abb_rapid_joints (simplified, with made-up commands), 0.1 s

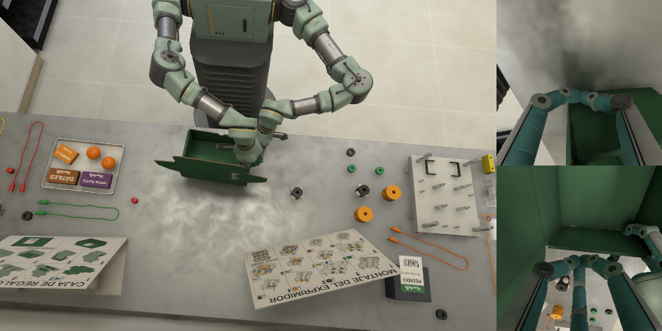R joints 106 -5 -109 62 135 -83 -62, 577 110 116, 12 13 -98, -85 52 -4, 0, tips 0 -7 147, 6 4 148, -7 4 147. L joints 91 40 -100 116 98 -77 -48, 487 114 21, 21 -23 -95, 85 52 6, 4, tips 0 8 143, 7 -1 142, -15 -7 145. Torso joints 329. Base. Camera 912 103 1149, -30 0 -95, -7 100 2
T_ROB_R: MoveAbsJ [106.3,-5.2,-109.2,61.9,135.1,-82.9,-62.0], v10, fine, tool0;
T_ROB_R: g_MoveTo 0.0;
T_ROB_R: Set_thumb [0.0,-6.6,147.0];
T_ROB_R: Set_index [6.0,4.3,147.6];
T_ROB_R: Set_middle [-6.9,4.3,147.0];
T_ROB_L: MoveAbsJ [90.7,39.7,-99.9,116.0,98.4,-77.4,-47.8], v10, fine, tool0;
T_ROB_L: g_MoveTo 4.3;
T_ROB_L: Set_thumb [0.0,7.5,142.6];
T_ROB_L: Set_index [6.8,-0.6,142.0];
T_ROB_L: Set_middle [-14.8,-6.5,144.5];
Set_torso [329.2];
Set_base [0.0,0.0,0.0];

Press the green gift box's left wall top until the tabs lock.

T_ROB_R: MoveAbsJ [105.2,-4.7,-110.2,62.8,133.4,-81.3,-60.3], v100, fine, tool0;
T_ROB_R: Set_thumb [0.0,-2.1,145.3];
T_ROB_R: Set_index [0.0,0.5,144.1];
T_ROB_R: Set_middle [-1.1,1.4,143.7];
T_ROB_L: MoveAbsJ [90.5,39.8,-99.9,116.1,97.9,-77.1,-47.8], v20, fine, tool0;
T_ROB_L: g_MoveTo 0.0;
T_ROB_L: Set_thumb [0.0,-2.8,136.9];
T_ROB_L: Set_index [-9.5,5.5,131.2];
T_ROB_L: Set_middle [2.1,8.6,131.8];
Set_base [0.1,0.0,0.0];
